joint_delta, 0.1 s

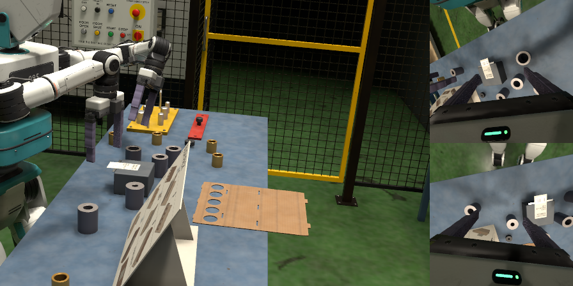R joints 100 20 -81 93 -80 102 -105, 437 -50 189, 0 0 -100, 0 100 0, 128. L joints 90 72 -72 113 117 -91 54, 380 246 192, -3 -42 -91, -16 90 -41, 128. Torso joints 366. Base. Camera 1318 -1421 825, -34 87 -34, 92 39 8

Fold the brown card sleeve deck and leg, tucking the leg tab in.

R506499502496505504499500 L608453400491500488503500 T495
